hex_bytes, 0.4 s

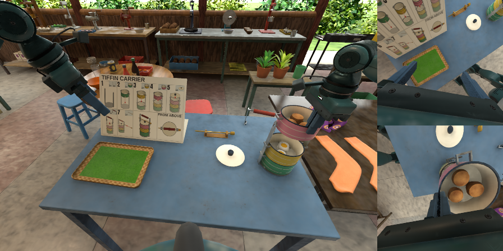R 366 321 366, 0 100 0, 6 0 100, 4. L -255 237 387, 31 92 23, 64 -2 -77, 109. Base. Head 0 40. Camera 1389, 0 64 77, 100 0 0

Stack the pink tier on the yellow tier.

805804876800800800FFF800800800800800800013800800800800800
